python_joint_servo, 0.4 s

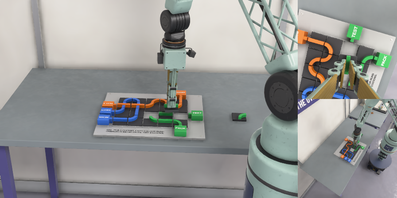R joints 53 37 128 3 14 116, 393 -471 87, 2 0 -100, -15 99 -1, 11. Torso joints 164. Base. Camera 355 1166 926, 7 -89 -45, -100 -8 0
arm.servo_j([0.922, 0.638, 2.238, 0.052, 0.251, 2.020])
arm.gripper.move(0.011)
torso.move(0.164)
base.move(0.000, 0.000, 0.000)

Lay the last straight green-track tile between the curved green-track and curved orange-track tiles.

arm.servo_j([0.972, 0.644, 2.273, -0.018, 0.222, 2.178])
arm.gripper.move(0.000)
